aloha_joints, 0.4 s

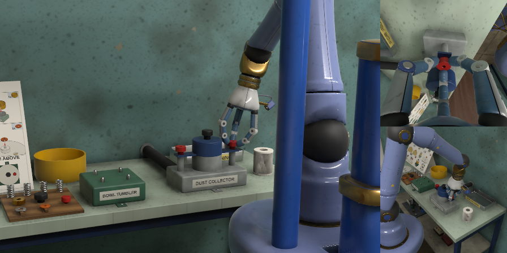R joints 14 12 10 116 16 55 -172, 439 30 114, -1 26 -97, -93 36 10, 22, tips 0 -18 146, 16 10 145, -17 9 146. Torso joints 441. Base. Camera -1069 747 521, 91 -36 -22, -36 -93 1
[0.252, 0.205, 0.178, 2.020, 0.276, 0.965, -2.998, 0.15, 0.000, -0.018, 0.146, 0.016, 0.010, 0.145, -0.017, 0.009, 0.146, 0.441, 0.000, 0.000, 0.000]

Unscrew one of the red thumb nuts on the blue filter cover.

[0.487, 0.227, 0.448, 2.020, 0.207, 0.948, -3.010, 0.04, -0.001, -0.012, 0.143, 0.009, 0.009, 0.143, -0.006, 0.003, 0.140, 0.440, 0.000, 0.000, 0.000]
